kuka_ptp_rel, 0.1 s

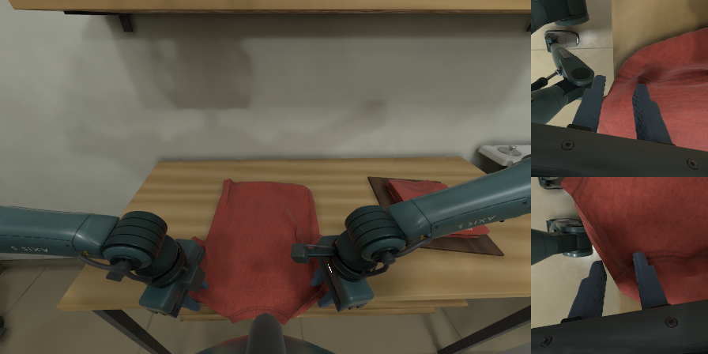R joints 107 42 -124 136 -102 55 -7, 299 -113 828, 3 18 -98, 98 19 7, 30. L joints 89 54 -107 140 -107 69 167, 292 138 827, 6 -18 -98, 98 -20 9, 29. Torso joints 328. Base. Head 0 38. Camera 116 0 1269, 79 0 -62, 0 -100 0

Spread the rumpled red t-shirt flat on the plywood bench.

R: PTP_REL {A1 0.95, A2 0.58, A3 0.93, A4 -0.41, A5 4.07, A6 1.09, A7 -1.47}
R: GRIP(34.5)
L: PTP_REL {A1 1.05, A2 0.43, A3 0.89, A4 -0.29, A5 3.54, A6 0.86, A7 -2.67}
L: GRIP(35.5)
